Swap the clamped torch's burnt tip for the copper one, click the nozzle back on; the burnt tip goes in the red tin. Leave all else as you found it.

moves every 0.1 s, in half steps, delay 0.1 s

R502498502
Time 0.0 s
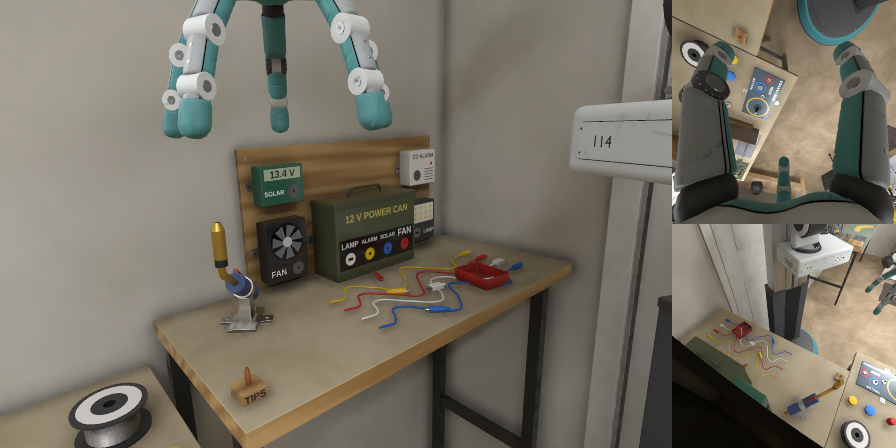C514 R490500333500600500516500401158t500410647i585472647m553573647r447573647l415472647e577388353

R501500506t500504500i496501500m498497500r502497500l504501500
R497500512t500507500i493502500m496494500r504494500l507502500
R490502525500504500500t500510500i491503500m494492500r506492500l509503500
R485504537500510500500t500510500i491503500m494492500r506492500l509503500
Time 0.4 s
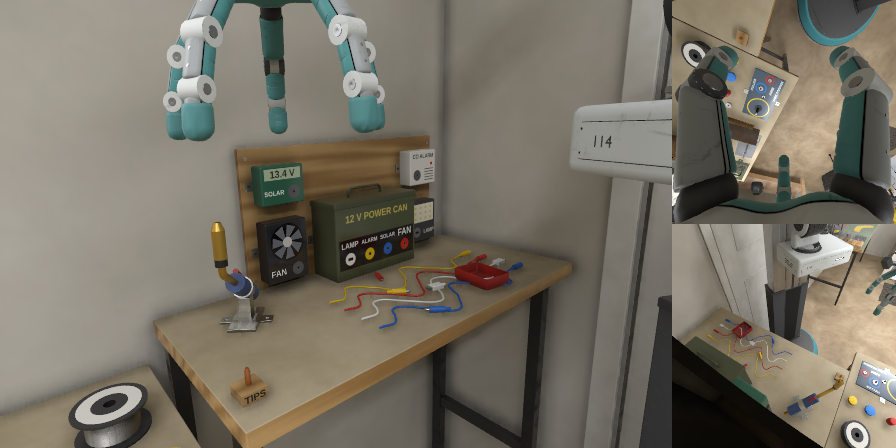C514 R489500334500600500515500401152t500416647i580474647m550568647r450568647l420474647e577388353

R476508552500526500500t500508500i490503500m494492500r506492500l510503500
R467512563500550500500t500506500i490503500m494492500r506492500l510503500
R462514574500572502500t500505500i490504500m494491500r506491500l510504500
R461514582500584502500t500506500i490504500m494491500r506491500l510504500
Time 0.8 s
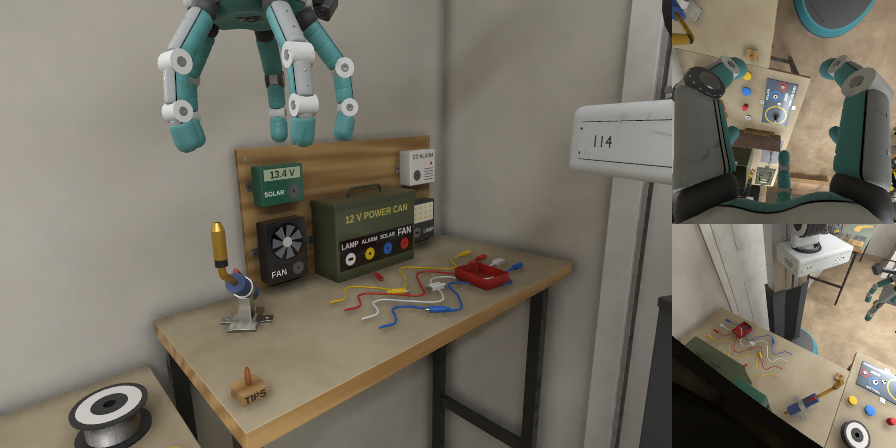C514 R483502346501600500487500401129t500426647i568478647m542558647r458558647l432478647e572390355

R459514584500590500500t500507500i490504500m494491500r506491500l510504500
R459516584500590500500t500507500i489503500m493491500r507491500l510503500
R459516584500590500500t500508500i489503500m493491500r507491500l511503500
R459516582502592502500t500508500i489503500m493491500r507491500l511503500
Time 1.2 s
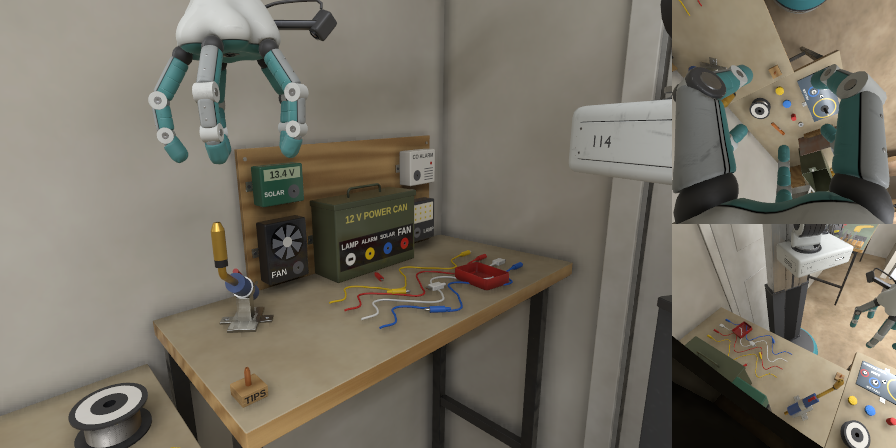C514 R473506364501600499428500431105t500435647i555482647m534547647r466547647l444482647e563393359

R459516582502592502500t500509500i489504500m493491500r507491500l511504500
R459514582500590500500t500509500i489504500m493491500r507491500l511504500
R461514578500584500500t500509500i495502500m497495500r503495500l505502500
R464514571502574502500t500510500i495502500m497495500r503495500l506502500
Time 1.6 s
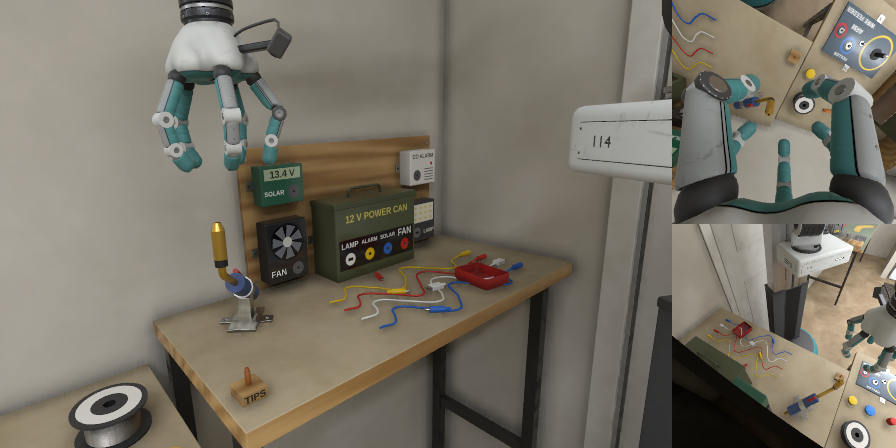C514 R464510382501600499400501493081t500446647i543486647m526537647r474537647l457486647e554399366

R471518559502556502500t500510500i496501500m497496500r503496500
R480528544500536500500t500506500
R488534527500520500500t500506500
R495532512t500505498i494502498m497495498r503495498l506502498
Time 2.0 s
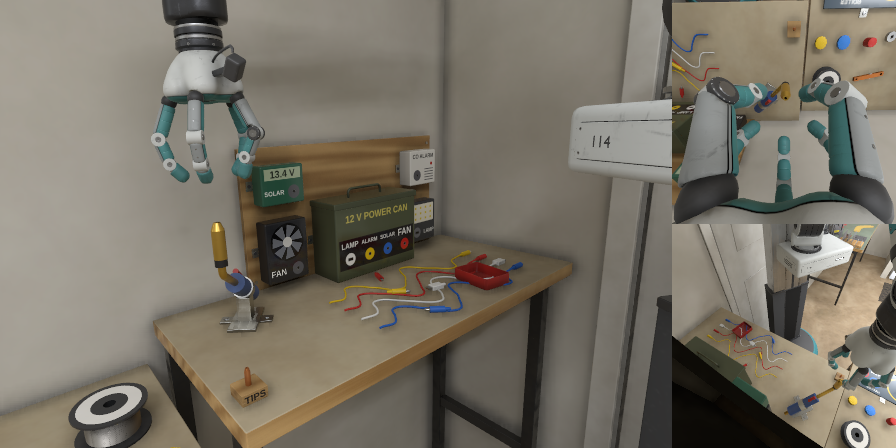C514 R458515393501600499405501530067t500456647i539487647m524533647r476533647l461488647e546405372

R500524504t500511497i486505495m492488495r509488495l515505495
R504516500t500501500i501500500m501501500r499501500l500499500
R504508500l495498501
hold
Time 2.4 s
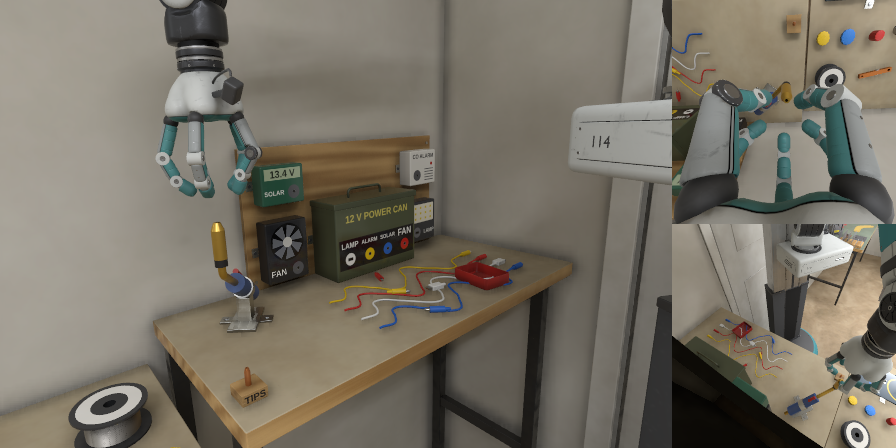C514 R457520394500600500405500531054t500463646i533490645m520527645r480527645l468489645e544408373

hold
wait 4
R504496500
hold
hold
